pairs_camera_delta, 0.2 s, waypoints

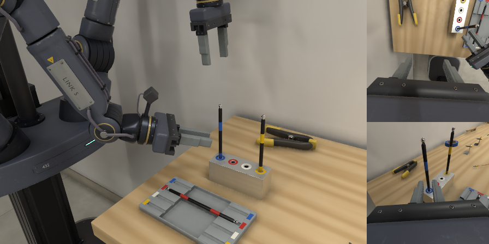R 50 39 727, 97 16 20, 11 45 -89, 19. L 81 -167 799, 14 91 40, -62 40 -68, 70. Camera 487, -6 -89 -46

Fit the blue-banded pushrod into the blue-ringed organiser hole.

R: position x=-32 y=-13 z=-11 rotation rx=+0.0 ry=+0.0 rz=-0.1
